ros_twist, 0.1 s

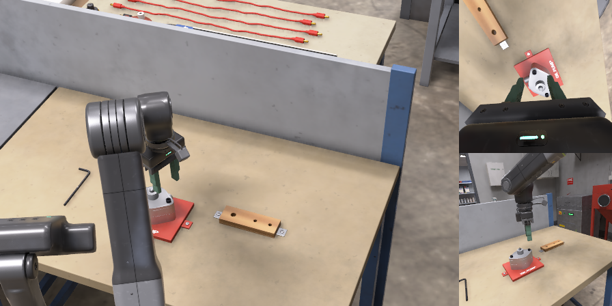R 537 199 148, -1 0 -100, -93 37 1, 49. Base. Camera -619 -512 1443, 67 31 -67, 38 -92 -5

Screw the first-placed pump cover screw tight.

twist: {linear: {x: -0.048, y: -0.027, z: 0.100}, angular: {x: 0.01, y: -0.01, z: 1.18}}
gripper: {position: 0.080}
cmd_vel: {linear: {x: 0.000, y: 0.000}, angular: {z: 0.00}}
